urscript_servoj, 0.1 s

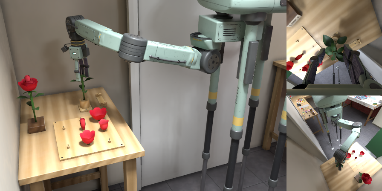R joints -25 105 85 82 75 97 -33, 768 -175 171, 0 0 -100, -43 -90 0, 53. Torso joints 618. Base. Camera 696 1138 635, -16 -90 -41, -98 18 -1
servoj([-0.4326, 1.8392, 1.4893, 1.4338, 1.3117, 1.6844, -0.5837])
rq_move(141)
set_torso([0.618])
set_base([0.000, 0.000, 0.0000])

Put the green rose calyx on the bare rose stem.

servoj([-0.4304, 1.8391, 1.4901, 1.4293, 1.3122, 1.6847, -0.5813])
rq_move(111)
